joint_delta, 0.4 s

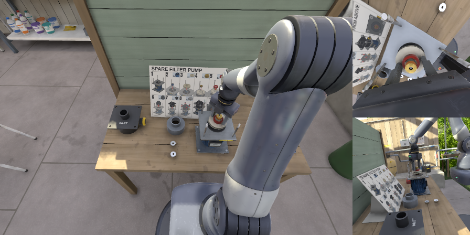R joints 3 30 101 0 50 40, 450 -22 204, 0 0 -100, -69 -72 0, 54. Torso joints 503. Base. Camera 14 156 799, 59 2 -81, 4 -100 0

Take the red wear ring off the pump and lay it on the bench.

R499501500499500502480 B500500500
